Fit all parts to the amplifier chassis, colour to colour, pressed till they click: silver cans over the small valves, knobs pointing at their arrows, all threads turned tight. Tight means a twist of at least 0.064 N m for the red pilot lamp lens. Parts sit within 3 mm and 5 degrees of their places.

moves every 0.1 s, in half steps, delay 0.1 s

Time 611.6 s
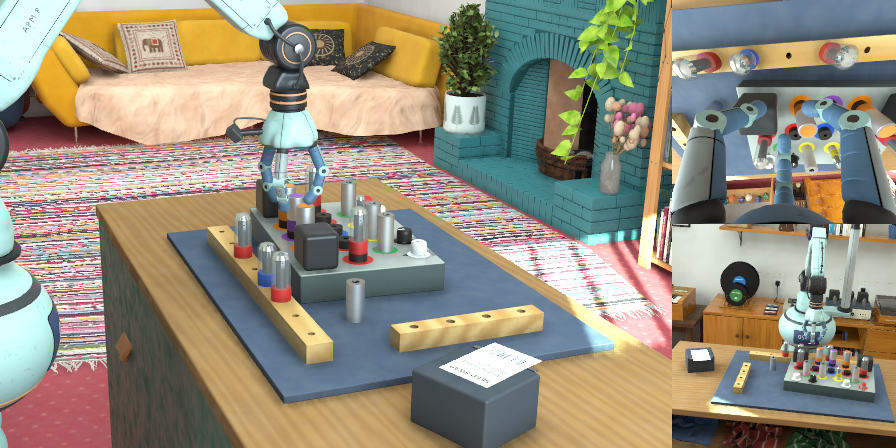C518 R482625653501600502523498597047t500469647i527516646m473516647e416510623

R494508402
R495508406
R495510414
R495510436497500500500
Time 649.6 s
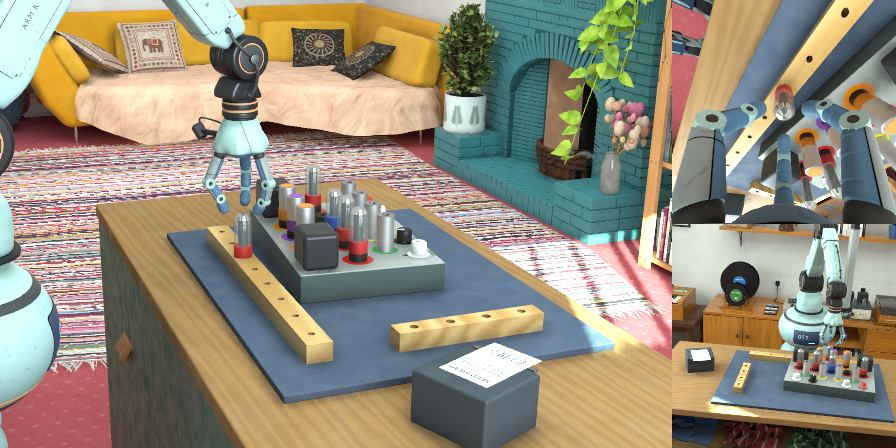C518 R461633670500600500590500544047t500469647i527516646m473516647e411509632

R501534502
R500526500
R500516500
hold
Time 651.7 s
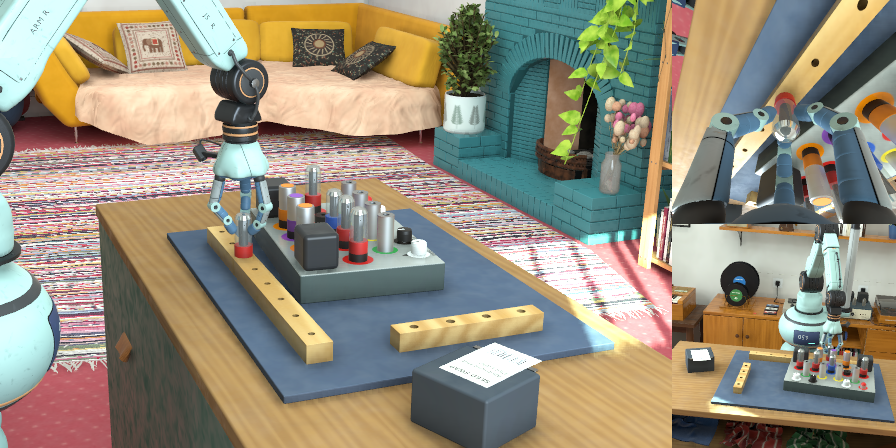C518 R461642670500600500590500544023t500482646i518511646m483511646e415513635

R500468500
R502444503
R510422510500502500500
R525414524500506500500t500523488i473484482m528482481
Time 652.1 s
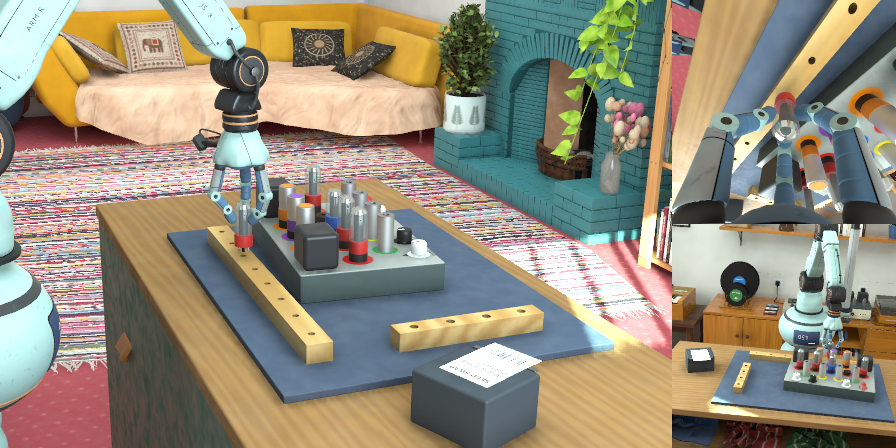C518 R461637670500600500590500544023t500482646i518511646m483511646e412510633

R540420540498508501500t500525485i470482478m531481477
R554436552498508501500t500528483i467481474m534479473
R563452560500508500500t500529482i465480473m535478472
R568464567500510500500
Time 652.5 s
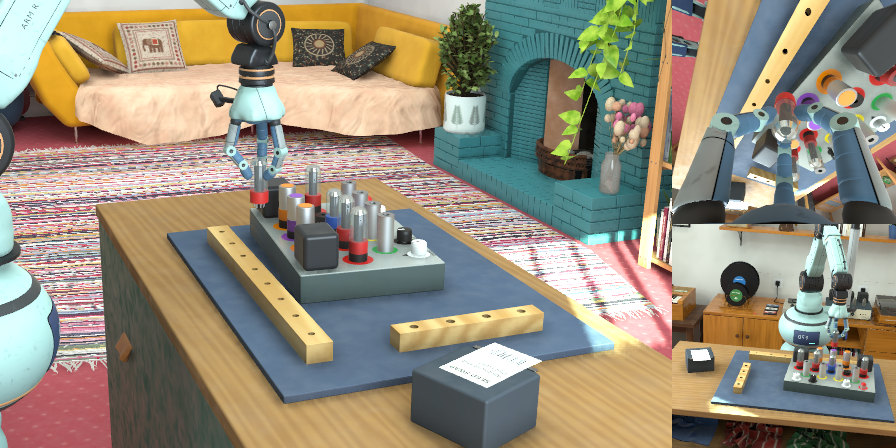C518 R469618679500600500592500540023t500482646i518511645m483510646e410509633

R571476572500510500500
R571492572502508499500
R572508569502508499500
R562530559502508499500
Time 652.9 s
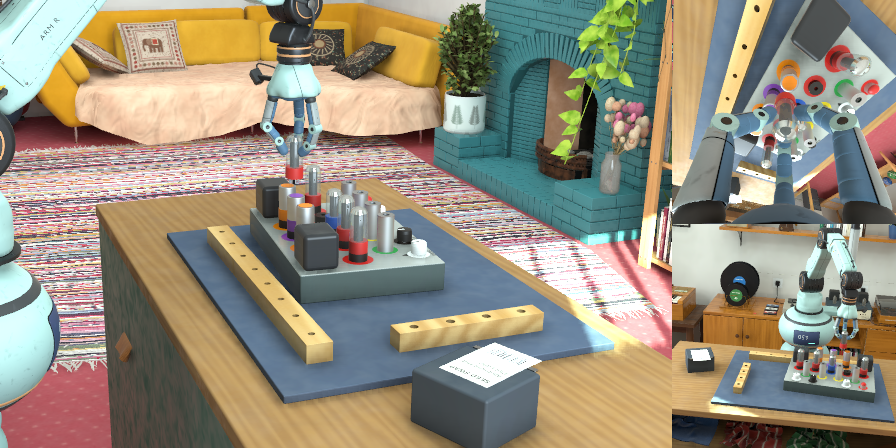C518 R484612694499600499594501534023t500482646i518511645m483510646e420520642

R545554544500506497500
R526560525500504497500
R513548510
R504532502t500527484i468481476m533480475
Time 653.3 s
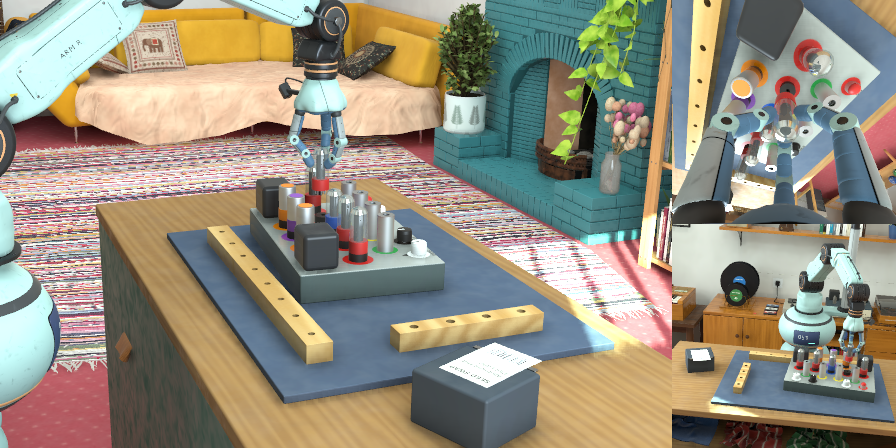C518 R494621703499600499596501529023t500482646i518511645m483510646e430535651

R500522500t500524486i471483479m530482478
R500512500t500521489i475485484m526484483
hold
Ri474485483
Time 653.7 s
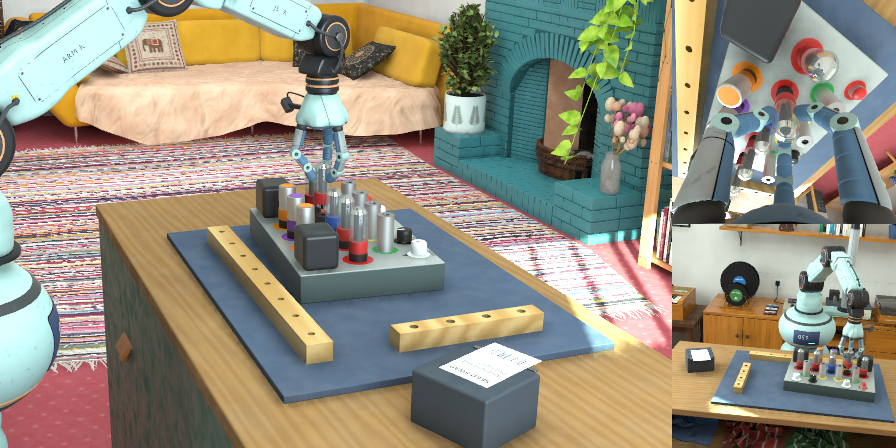C518 R495628704500600499596500529023t500482646i518510645m483510646e431537652

hold
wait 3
R500502497
R500504497
R500506497
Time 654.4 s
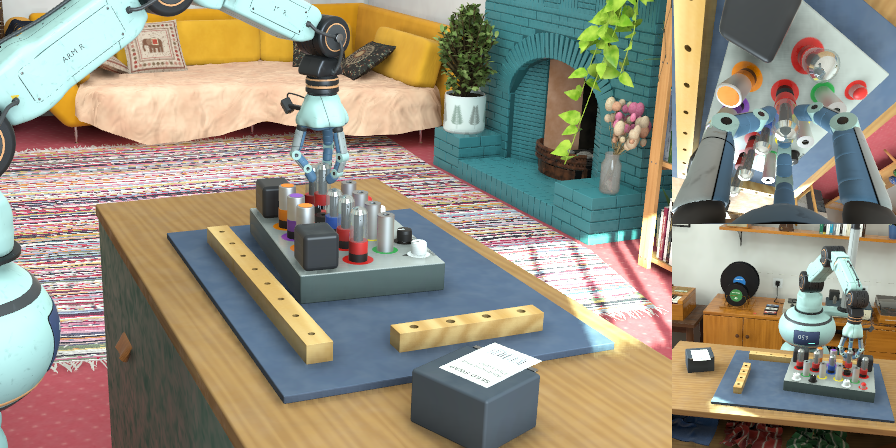C518 R495628703500600499596500529023t500482646i518510645m483510646e431537651

R502508499
R502510499
R500510500
R500510500
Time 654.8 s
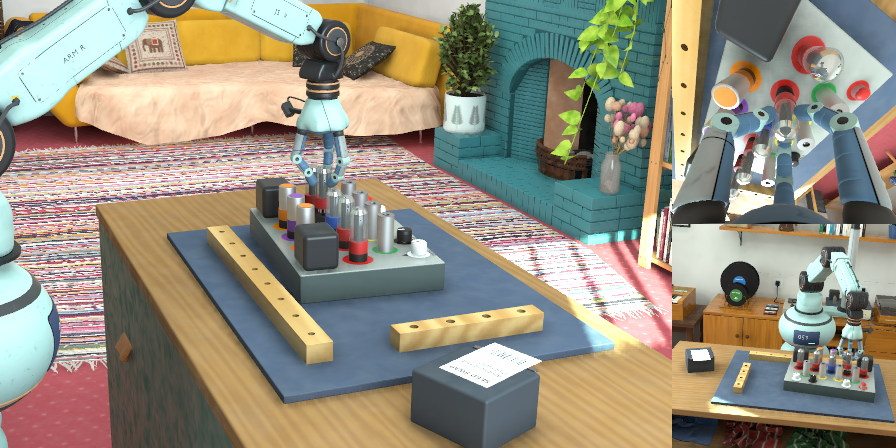C518 R495630703500600499596500529023t500482646i518510645m483510646e431538652

R500510500
R500510500
R500510500
R500512500
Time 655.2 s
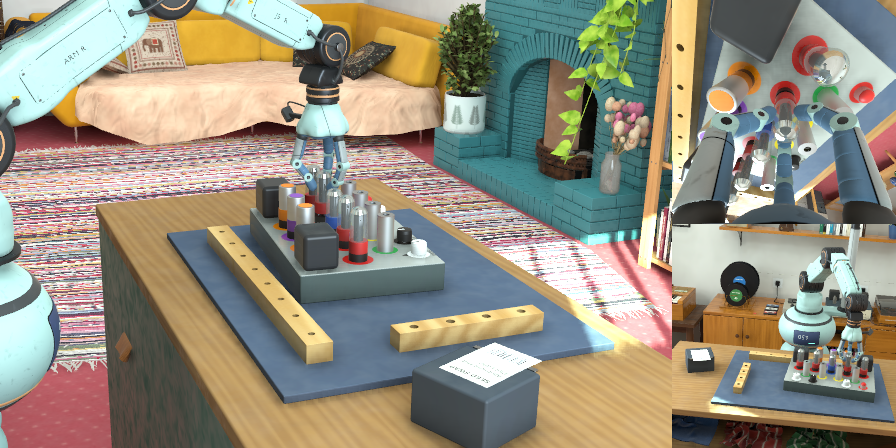C518 R495632703500600499596500529023t500482646i518510645m483510646e431538652

R500512500
R500510500
R500514500t500524487i471483480m529482480
R500518500t500527484i468482476m532480476
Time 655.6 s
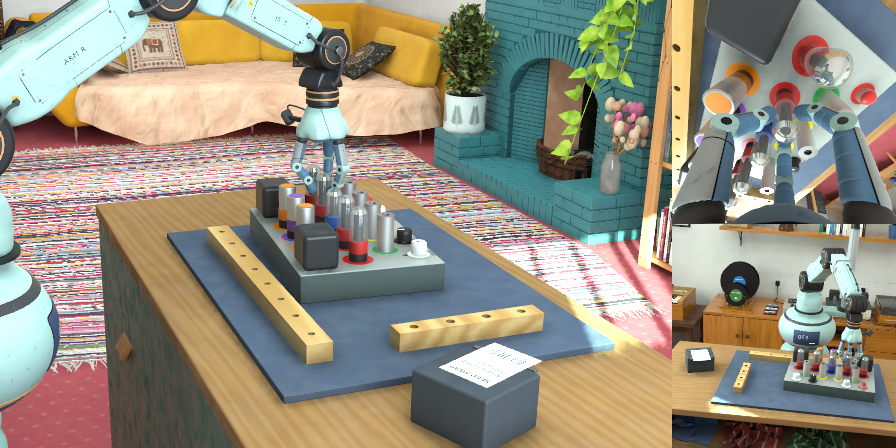C518 R495633703501600500596500529023t500482646i518510645m483510646e432539652

R500522500t500529481i465480472m535478472
R500526500i466480474m536479471
R501502502t500529482
hold
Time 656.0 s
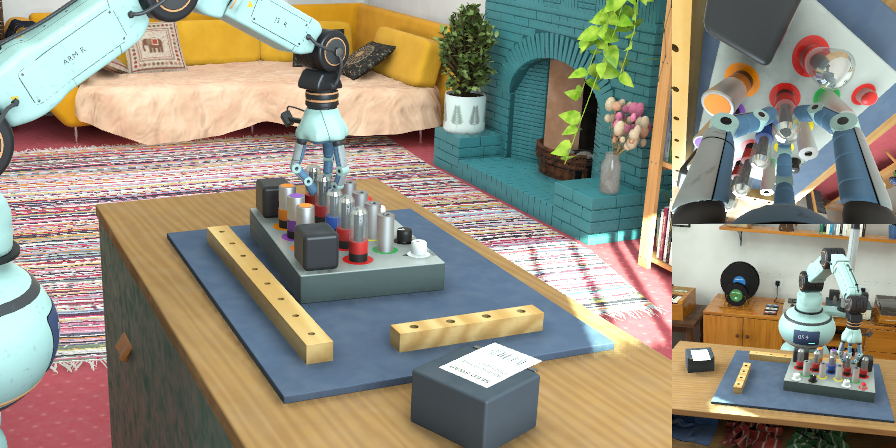C518 R495634703501600500596499529022t500483645i518511645m484511646e432539652

hold
hold
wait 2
R500498500
R500494500
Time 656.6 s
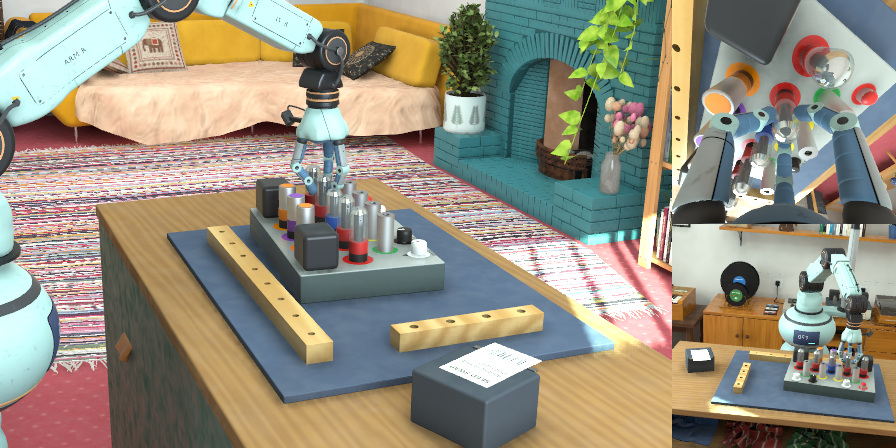C518 R495634703500600499596500529023t500483645i518511645m484510646e432539652

Rt500527484i468482477m533480475
Rt500528483i467481475m534479473
R500494500t500529481i466480473m535479471
hold
R500500500
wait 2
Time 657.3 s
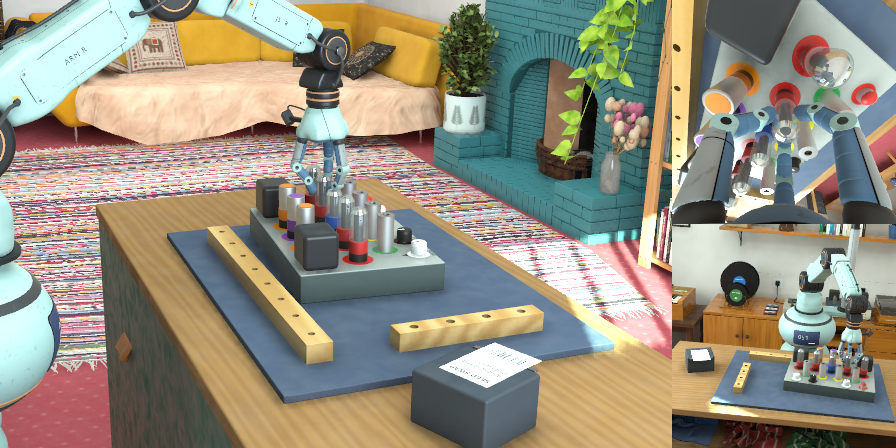C518 R495634703500600499596500529023t500482645i518510645m483510646e432539652

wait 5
Rt500528483i467481475m534480473
R500498500t500514493i482490491m518489490
R500494500t500499500i500500501m500500501
Rt500498500i502501500m498501500
Rt500496499i503502499m497502499
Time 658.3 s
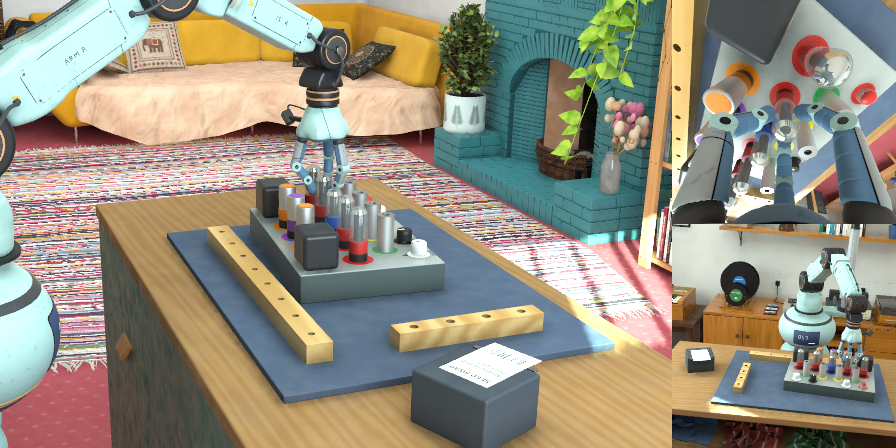C518 R495633703500600499596500529026t500480646i520511646m482511647e432539652

Rt500488500i510506499m490506499
Rt500484500i513507500m487507500
Rt500489501i508505501m490505501
Ri503502501
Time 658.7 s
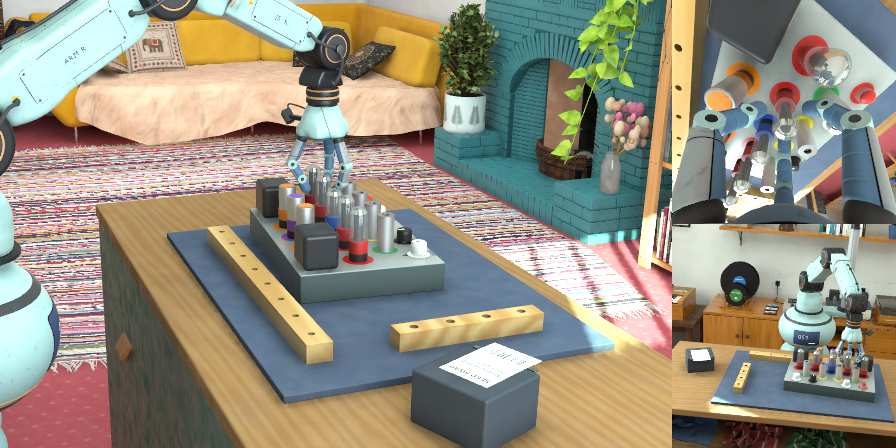C518 R495633703500600499596500529051t500467646i530517646m472517646e432539652

Rm499500500
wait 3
R500486500
R500466500
R494444495
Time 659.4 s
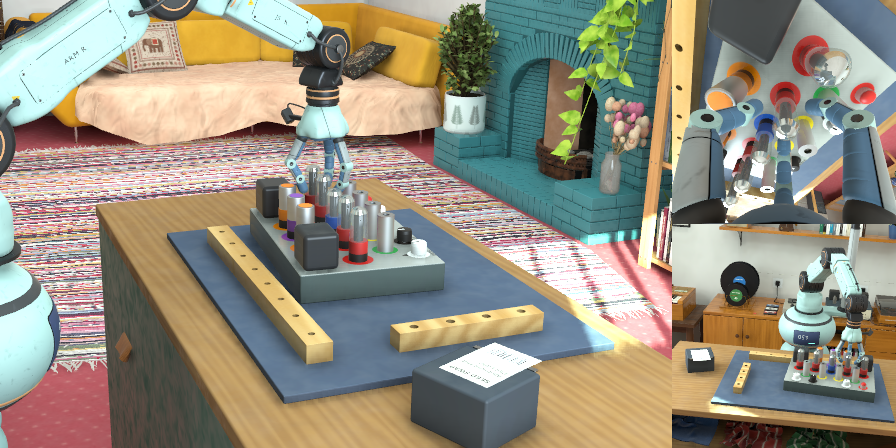C518 R495633703500600499596500529055t500465646i531518647m470517646e431538652

R484428489
R465430474
R441444454
R425464443
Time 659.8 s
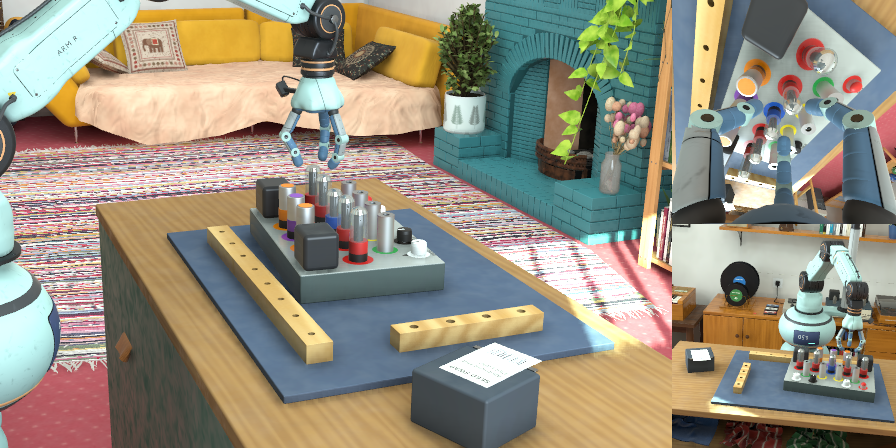C518 R492618701501600500596500529055t500465646i531518647m470517646e426529648

R420480440
R429490445
R447496460
R470500477
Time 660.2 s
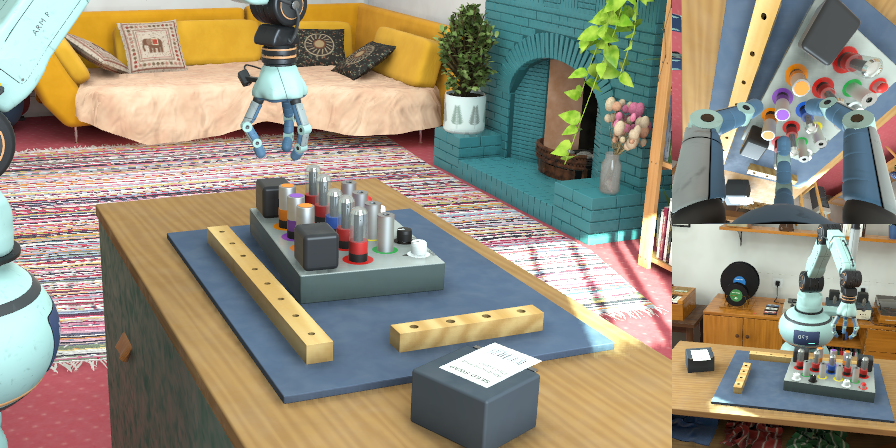C518 R475612688501600500596499529055t500465646i531518647m470517646e414513637

R490500493
hold
R500500500
hold
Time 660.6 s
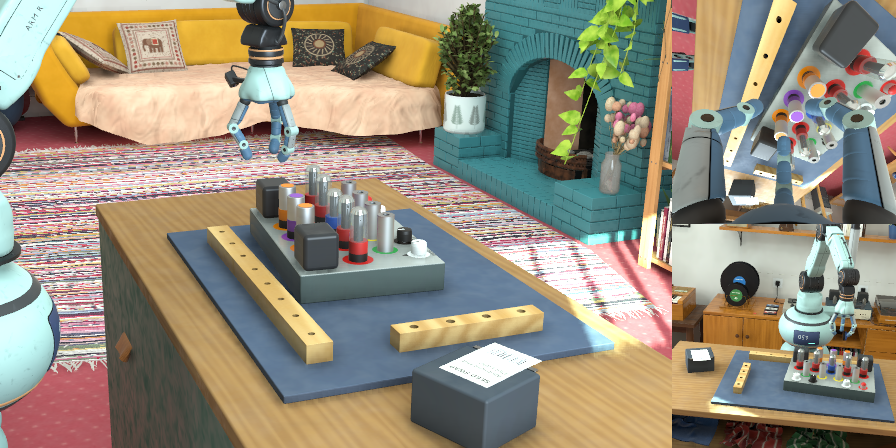C518 R472612685501600500596500529055t500465646i531518647m470517646e411510635

hold
hold
hold
hold
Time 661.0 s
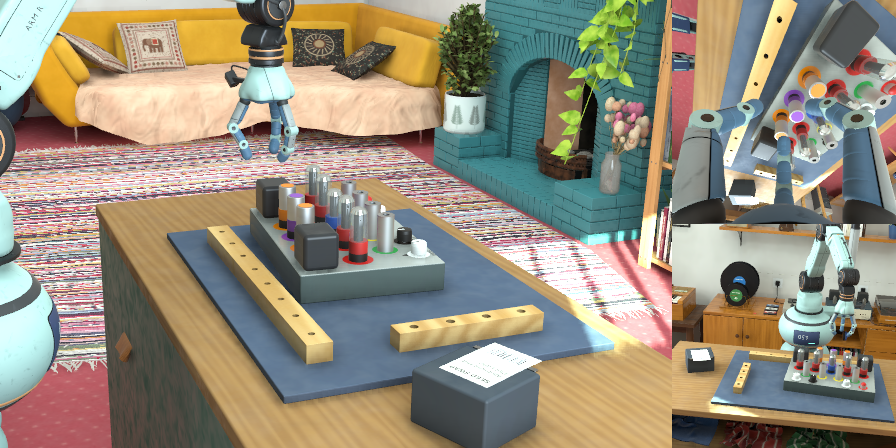C518 R471612685500600499596500529055t500465646i531518647m470517646e411510635

hold
hold
hold
hold
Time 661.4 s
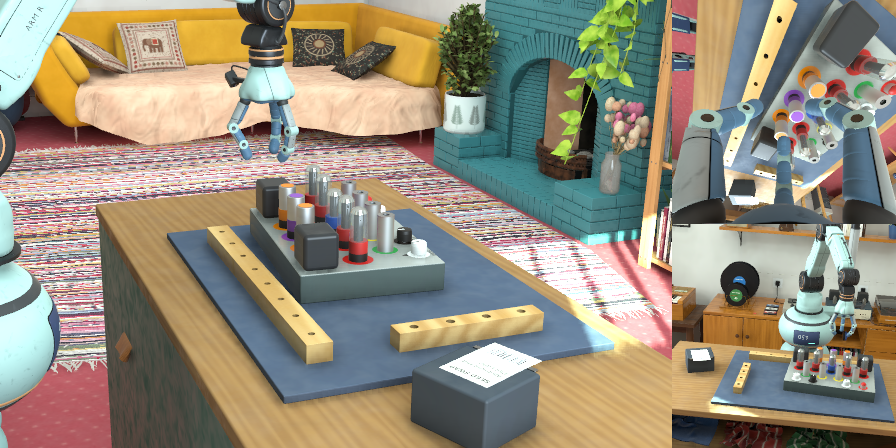C518 R471612685500600499596500529055t500465646i531518647m470517646e411510635

done
